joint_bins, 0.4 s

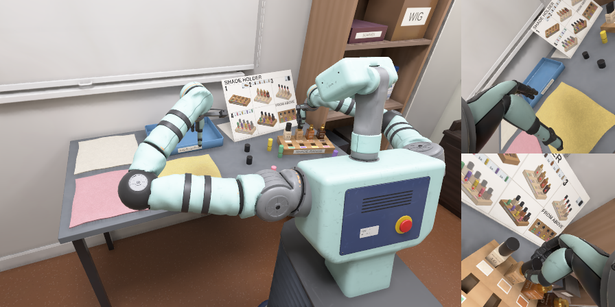R joints 90 50 -54 91 83 -105 96, 668 -151 119, 0 -3 -100, 99 -14 0, 18, tips 13 21 104, 18 52 105, 3 52 105. L joints 7 95 41 125 119 -101 71, 450 364 231, 0 0 -100, -100 0 0, 81, tips 13 10 103, 18 -89 104, 3 -89 105. Torso joints 119. Base. Camera -341 476 707, 79 -23 -56, -25 -97 4

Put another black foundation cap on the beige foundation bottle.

125 127 127 129 124 131 128 13 128 128 128 128 128 128 128 128 128 128 128 128 128 128 128 128 255 128 128 128 128 128 128 128 128 128 128 128 128 128
